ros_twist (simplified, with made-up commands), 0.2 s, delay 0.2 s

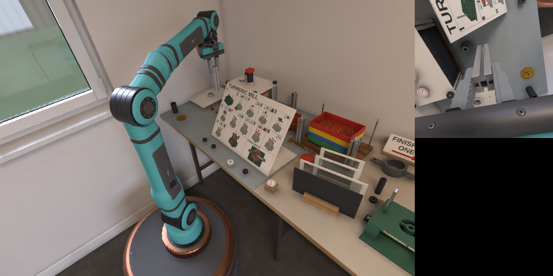R 512 269 329, 0 0 -100, -100 4 0, 24. Base. Camera -32 -697 754, 33 73 -60, 85 -51 -15

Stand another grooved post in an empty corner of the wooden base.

twist: {linear: {x: 0.069, y: -0.078, z: 0.146}, angular: {x: 0.00, y: 0.00, z: 0.03}}
gripper: {position: 0.018}
cmd_vel: {linear: {x: 0.000, y: 0.000}, angular: {z: 0.00}}
